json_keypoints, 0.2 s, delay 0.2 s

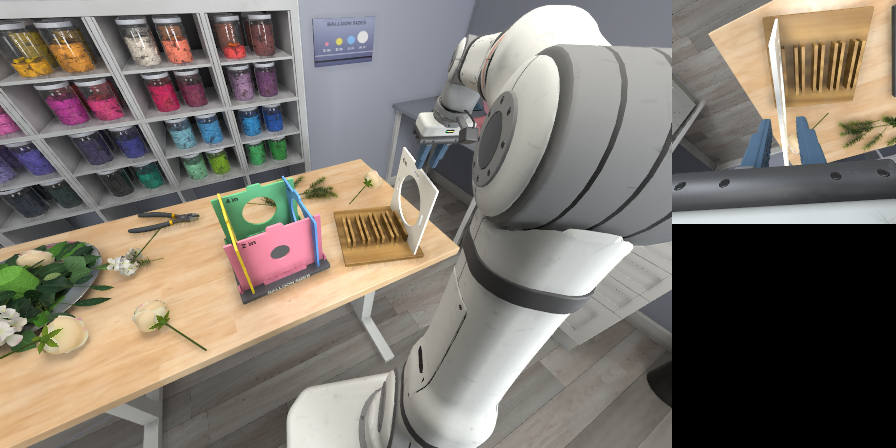R 511 -167 270, 24 3 -97, 0 100 3, 26. Camera 5 137 580, 72 -12 -69, -16 -99 0
{"arm": {"points": [481.6, -170.6, 386.4, 510.7, -190.1, 269.3, 510.9, -144.3, 270.7]}}

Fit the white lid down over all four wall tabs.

{"arm": {"points": [482.3, -173.4, 384.2, 511.1, -193.2, 267.1, 511.7, -147.4, 268.5]}}
